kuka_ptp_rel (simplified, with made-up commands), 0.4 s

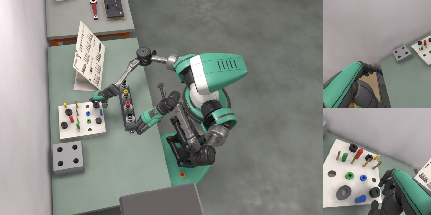R joints 76 49 -73 92 -137 87 -101, 586 -283 138, -2 0 -100, 79 -62 -1, 22, tips 17 21 106, 17 72 108, 6 43 74, -10 40 66, -21 39 60. L joints 119 37 -57 92 81 -115 50, 437 153 539, 0 0 -100, -100 0 0, 96, tips 15 12 123, 21 -106 124, 4 -106 125, -13 -107 122, -28 -104 102. Torso joints 314. Base. Camera 734 785 1834, -26 -46 -85, -92 38 8

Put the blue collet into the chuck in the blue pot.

R: PTP_REL {A1 1.97, A2 -10.24, A3 -0.70, A4 -22.24, A5 -0.27, A6 -8.22, A7 -7.71}
R: GRIP(22.1)
L: PTP_REL {A1 0.04, A2 0.02, A3 0.05, A4 0.12, A5 0.06, A6 -0.07, A7 0.10}
